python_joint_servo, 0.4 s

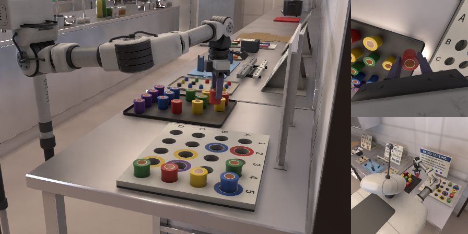R joints 15 97 -84 84 -83 97 -139, 748 263 107, 0 0 -100, 49 -87 0, 42. Torso joints 639. Base. Camera 1018 -998 487, -29 89 -34, 95 32 2
arm.servo_j([0.266, 1.690, -1.467, 1.474, -1.457, 1.686, -2.431])
arm.gripper.move(0.042)
torso.move(0.639)
base.move(0.000, 0.000, 0.000)

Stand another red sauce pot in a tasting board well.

arm.servo_j([0.489, 1.685, -1.451, 1.574, -1.451, 1.688, -2.444])
arm.gripper.move(0.032)
